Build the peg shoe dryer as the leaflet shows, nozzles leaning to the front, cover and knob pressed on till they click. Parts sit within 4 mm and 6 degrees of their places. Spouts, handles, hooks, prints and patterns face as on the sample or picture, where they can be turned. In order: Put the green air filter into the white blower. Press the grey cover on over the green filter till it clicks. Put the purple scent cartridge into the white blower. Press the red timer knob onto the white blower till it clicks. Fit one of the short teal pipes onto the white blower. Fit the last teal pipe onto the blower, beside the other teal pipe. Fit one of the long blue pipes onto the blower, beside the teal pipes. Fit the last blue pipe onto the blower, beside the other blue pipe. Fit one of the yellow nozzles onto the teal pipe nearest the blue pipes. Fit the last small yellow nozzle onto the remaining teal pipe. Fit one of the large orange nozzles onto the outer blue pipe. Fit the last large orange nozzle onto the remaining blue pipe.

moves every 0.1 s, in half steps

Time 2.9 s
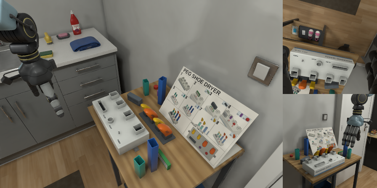C540 R405609381500600500435500576152t500408676i530590678m500590678r470590678e401469291

R500502500
hold
R500500500e498504496
Re497508492
Re495514488
Re493518485
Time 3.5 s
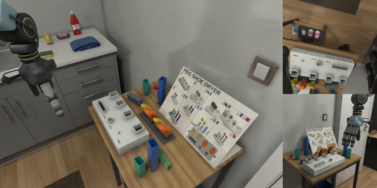C540 R405609381500600500435500576152t500408676i530590678m500590678r470590678e400470290

Re491522483
R500500500e491524481
Re489526481
Re489530481
Re490532479
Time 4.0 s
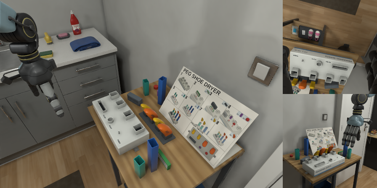C540 R405609381500600500435500576152t500408676i530590678m500590678r470590678e398477285

Re490534479
R502502500e489534481
Re489534483
R502502500e491532483
Re493528485
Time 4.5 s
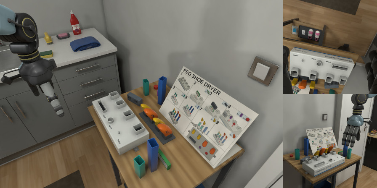C540 R405609381500600500435500576152t500408676i530590678m500590678r470590678e395486280

Re493524487
Re495522492
Re496518494
R500504500
hold
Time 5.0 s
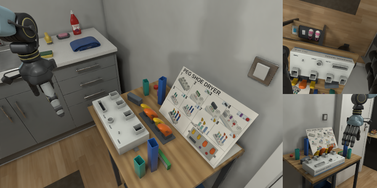C540 R405609381500600500435500576152t500408676i530590678m500590678r470590678e394491277

hold
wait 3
R500504498
R500502496 B501500502
R500502496 B502500504
R500502494500502500500 B503500505
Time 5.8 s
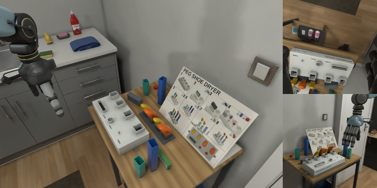C540 R404609381500600500434500575152t500408676i530590678m500590678r470590678e394491278

R501504492 B504500506
R503502490500502500500 B505500508
R505502490500502500500 B506500509
R507500488500502500500 B506500510
R509500485500504500500 B507500511
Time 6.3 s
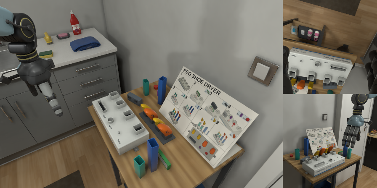C540 R403609382500600500433500575152t500408676i530590678m500590678r470590678e393490278

R511502481500504500500 B508500513
R511504481500504500500 B509500514
R513504481500506500500 B509500515
R514500477500506500500 B509500516
R516500475500506500500 B510500517
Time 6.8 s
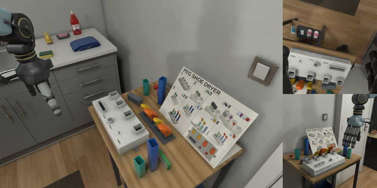C540 R401609382500600501433500574152t500408676i530590678m500590678r470590678e393488279

R518502473500506500500 B511500518
R520504473498506500500 B512500519
R520502471498506500500 B513500521
R520500471500508500500 B513500521
R522502470500508500500 B513500522
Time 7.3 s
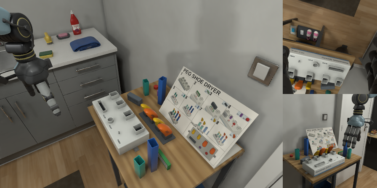C540 R401609382500600500432500574152t500408676i530590678m500590678r470590678e392486280

R525502468500508500500 B514500523
R525502468500510500500 B515500523
R527502466500510500500 B515500524
R529502464498510500500 B514500524
R527502464498508498500 B515500525
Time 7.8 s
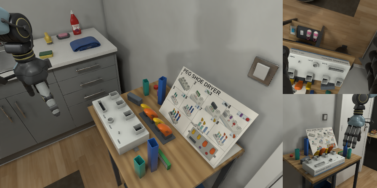C540 R400609381500600500432500574152t500408676i530590678m500590678r470590678e391485281

R529502464500508498500 B515500525
R531500464500510500500 B516501526
R531502462500510500500 B516501526
R531502466500510500500 B516501525
R533502464498512500500 B515500524
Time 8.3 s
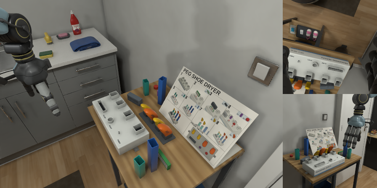C540 R400609382500600501432499573152t500408676i530590678m500590678r470590678e390483282

R533500462498512500500 B515500524
R531502462500510500500 B516501525
R531502464500508500500 B516501526
R531502464498510500500 B515501525
R531502464498510500500 B515500523
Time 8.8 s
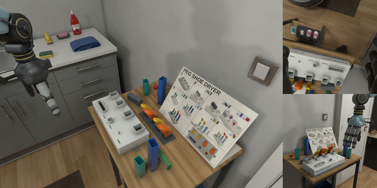C540 R401609381500600500432500573152t500408676i530590678m500590678r470590678e389482282

R533502464500510498500 B515500523
R533502464500510498500 B515500524
R527502466500510500500 B514501524
R525502466498510500500 B514500523
R527502468498510500500 B513500521
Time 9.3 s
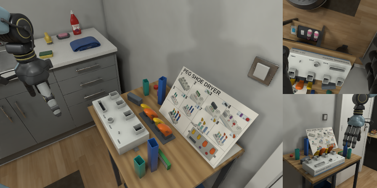C540 R402609381500600500433500574152t500408676i530590678m500590678r470590678e388482283

R529500468500508500500 B513500521
R526502470500508498500 B513500520
R524502472500508498500 B512500519
R524502474498508500500 B511500518
R522500474500508500500 B511500518
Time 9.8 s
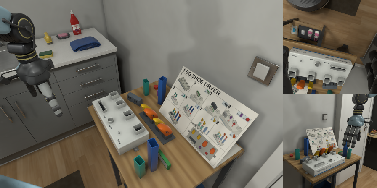C540 R403609381500600500433500574152t500408676i530590678m500590678r470590678e387482283

R522502476500508500500 B510500517
R520502477500506500500 B509500515
R520502477498506500500 B508500514
R520500479498506498500 B508500513
R517502483500506498500 B507500512
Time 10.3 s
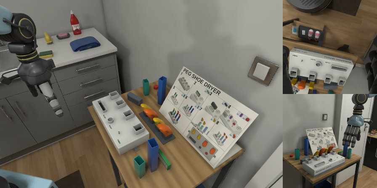C540 R404609381500600500433500575152t500408676i530590678m500590678r470590678e386482283

R515502483500506500500 B507500510
R513502485500506500500e493508487 B506500508
R513502489 B505500507
R511502489500504500500 B503500506
R507500490 B502500505
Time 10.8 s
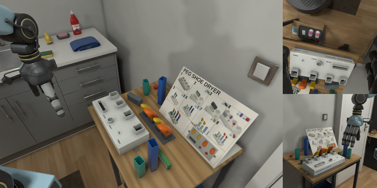C540 R406609381500600500435500576152t500408676i530590678m500590678r470590678e385483282

R505500492500502498500 B502500503
R502500494500502498500
R502502496
R500502496500502500500
R500500498
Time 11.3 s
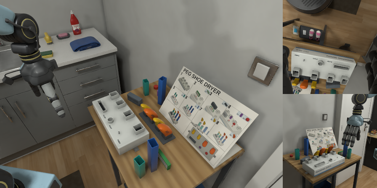C540 R406609380500600500435500576152t500408676i530590678m500590678r470590678e385483282

hold
hold
hold
R514488497498502502500t500502500i500498500m500498500r500498500
R532476496498502504500t500505500i500495500m500495500r500495500
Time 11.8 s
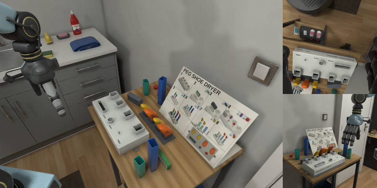C540 R409607380499600499436500577152t500409676i530589678m500589678r470589678e385483282

R561478493496504506500t500508500i500492500m500492500r500492500
R583490490493504508500t500510500i500490500m500490500r500490500
R601502490493504510500t500510500i500490500m500490500r500490500
R607512486493506510500t500509499i500489499m500489499r500489499
R607518486493506508500t500507499i500490499m500490499r500490499
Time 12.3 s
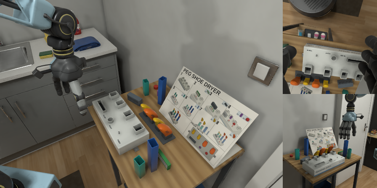C540 R433606377490599495439498580127t500423676i530573678m500573678r470573678e389483291

R605522486493506508500t500506499i500490499m500490499r500490499
R603524486493506508500t500506500i500495500m500495500r500495500
R602526484493506508500t500507500i500494500m500494500r500494500
R598528481495506508500t500508500
R598530481495506508500t500502501i500496501m500496501r500496501
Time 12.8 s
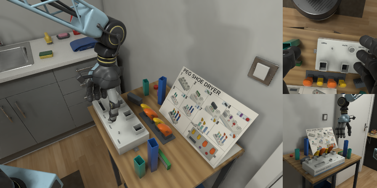C540 R461613374481598490444497583108t500432676i530563678m500563678r470563678e402484309

R602534482493506508500t500517501i500488501m500488501r500488501
R604536484493506508500t500500499i500499500m500499500r500499500
R600538484495506508500t500502499
R598540483495506508500t500497499
R600544484495506508500
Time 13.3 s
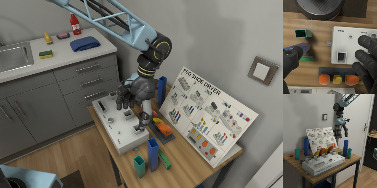C540 R489622370471595487449497586102t500435676i530561678m500561678r470561678e422491328

R598548483495504510500
R596550479495504510500
R594554479495506508500
R592558481495506508500
R588564481495506510500
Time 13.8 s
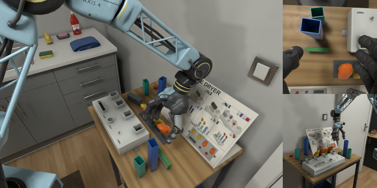C540 R515636366461591484453496588103t500435676i530561678m500561678r470561678e448507341

R580572478495506510500
R570578475497506508500
R548580476497506508500
R526580478497504508500
R503568484498504506500
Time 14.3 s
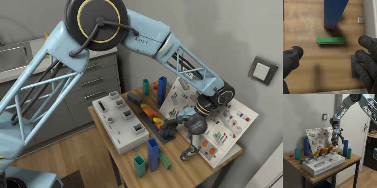C540 R529657360452586483458495591103t500435676i530561678m500561678r470561678e470526347

R489550489
R488524493
R492508497500500500500
hold
R498500498
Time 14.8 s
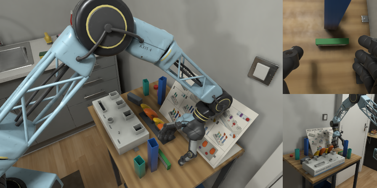C540 R528662359451585483459495591103t500435676i530561678m500561678r470561678e473530348

hold
hold
R496500498
hold
R496498498
hold
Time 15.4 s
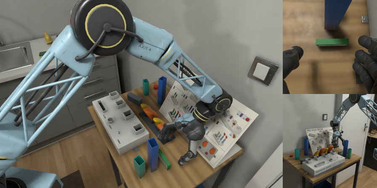C540 R528661359451586483459495591103t500435676i530561678m500561678r470561678e473529347

hold
hold
Rr500478500
Rr500480501
Rr500481501
Rr500484501
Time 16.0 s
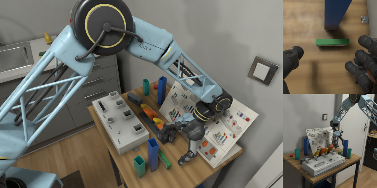C540 R528661359451585483459495591102t500436676i530561678m500561678r470543679e473529347

Rr500484500
Rr500483500
Rr500485499
hold
hold
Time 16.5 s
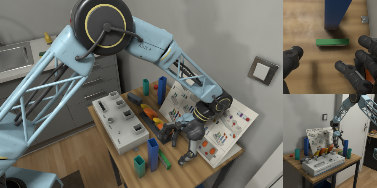C540 R528661359451585483459495591103t500435676i530561678m500561678r470521679e473529347

hold
R482520499508496497500
R468542498514494495500
R462554493512496495500
R467556491508498497500
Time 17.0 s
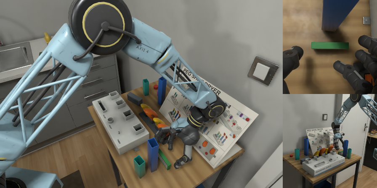C540 R523669359454588487456490589103t500435676i530561678m500561678r470519678e473528346

R472548494506498498500e512518507
R480536494
R488518497
R494506498
hold
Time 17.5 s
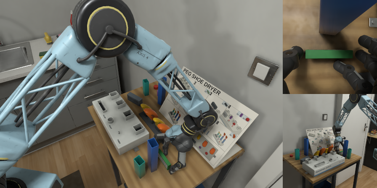C540 R519677358454588489456488589103t500435676i530561678m500561678r470519678e474530346

hold
Rt500508500m500489500
Rm500486500
Rm500487500
Rm500489500
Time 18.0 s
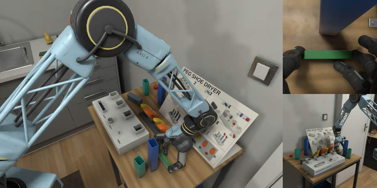C540 R519677358454588489456488589088t500441676i530561678m500552678r470519678e474530346

Rt500505500m500489500
Rt500507500m500489500
Rt500510500
Rt500512499
Rt500514499
Rt500515499
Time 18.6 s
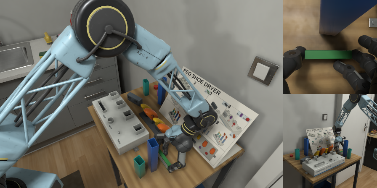C540 R519676358454588489456488589086t500443675i530561678m500552679r470519678e474530346

hold
hold
hold
hold
R498482498
R500462498
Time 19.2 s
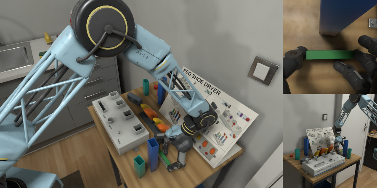C540 R519675358454588489456488589085t500445675i530561678m500554679r470519678e473529346

R498438498
R498422500
R502404506498500502500
R501398514
R483412539498498504500
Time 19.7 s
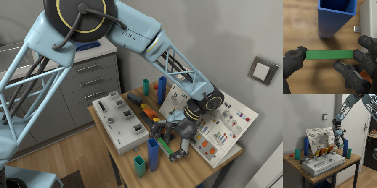C540 R519653359454588489456488589085t500445675i530561678m500554679r470519678e464518342

R459436561496498504500
R436462577496498504500
R426480581498500504500e467494538
R420490578498500504500
R420496580496500504500
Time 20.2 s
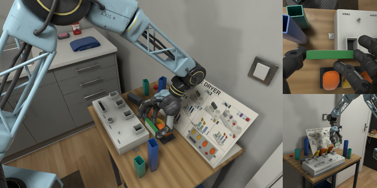C540 R503643378452586486455489589085t500445675i530561678m500554679r470519678e453513348

R418500580498500504500
R418502578498500504500
R416504576498498504500
R416508576498498504500
R416508576498500504500
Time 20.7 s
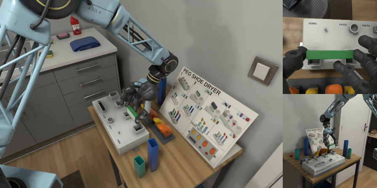C540 R482644399449584482454491588085t500445675i530561678m500554679r470519678e444513356

R418508576
R416510576500500502500
R416512576498500504500
R416514576498500504500e480526547
R418514574498500504500e478526546
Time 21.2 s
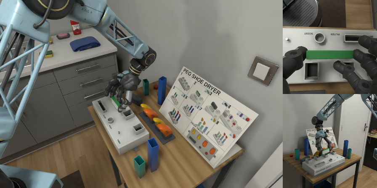C540 R460647420447582480454492588085t500445675i530561678m500554679r470519678e437516366

R423514568
R431514561500500502500
R446516546500500502500
R460514531500500502500
R479508514
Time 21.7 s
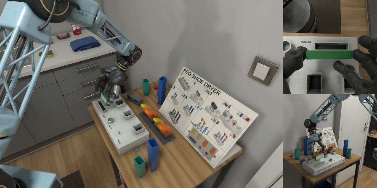C540 R444650435446581478454493588085t500445675i530561678m500554679r470519678e433520374

hold
hold
R498500498
hold
hold
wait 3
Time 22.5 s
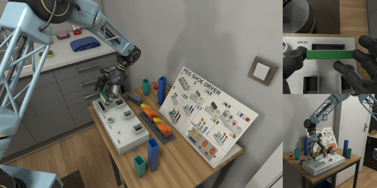C540 R443651435446581478454493588085t500445675i530561678m500554679r470519678e433521374

R479508488502502506500
R463516481503504510500
R471522484503502508500
R488522493
R496522498
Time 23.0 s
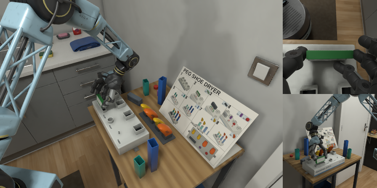C540 R438655433441578480455489589085t500445675i530561678m500554679r470519678e434521374

R498518500
R498510500
R500506502
R500502504
R498502502502500498500
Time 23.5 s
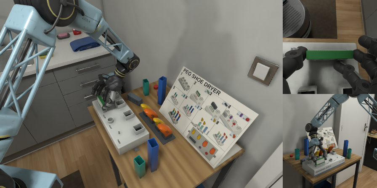C540 R438657434441578480455489589085t500445675i530561678m500554679r470519678e435523375

R496502498506500494500
R494504496509500491500
R492506495511500489500
R492508493511500489500
R492512493511500491500
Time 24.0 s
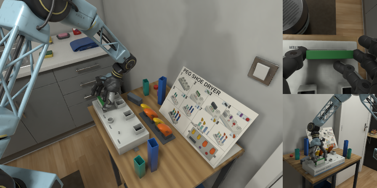C540 R438658433447584487455485588085t500445675i530561678m500554679r470519678e432518372

R492512495507500492500
R494510496
R496504498502500498500
hold
hold
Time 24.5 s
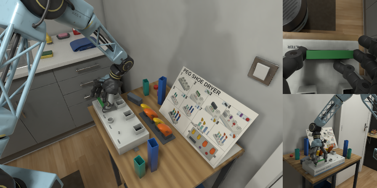C540 R437660433450586490454484587085t500446675i530561678m500554679r470519678e431517371

Rt500498501m500489500
Rt500499500m500496500
Rm500501500
Ri500501500r500501500
Rt500501500i500502500m500502500r500502500
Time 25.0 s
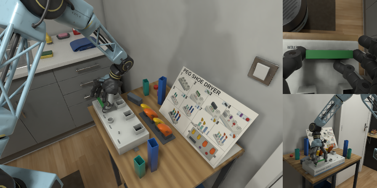C540 R437660433450586490454484587089t500443676i530562678m500555679r470519678e431517371

Rm500501500
Rt500497500i500504500m500503500r500504500
Rt500493500i500507500m500507500r500509500
Rt500490500i500509500m500510500r500515500
Rt500489500i500511500m500512499r500519500
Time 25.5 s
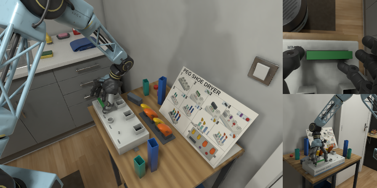C540 R437660433450586490454484587104t500436676i530570678m500564679r470531678e431517371

Rt500489500i500511500m500512499r500522500
Ri500508500m500509499r500520500
Rt500496500i500504500m500505500r500518500
Rt500499500i500500499m500501500r500514500
Rt500501500i500498500m500498500r500513499
